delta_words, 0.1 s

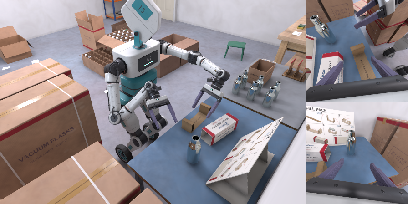R 63 843 876, 37 49 -79, -91 1 -42, 105. L 283 853 992, -50 79 -36, -58 1 81, 112. Base. Camera 968, -1 61 79, 100 2 0

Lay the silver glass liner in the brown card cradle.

R right 1 down 1 near 1 tipaway 0 L right 1 down 1 near 1 tipaway 0 B530500500
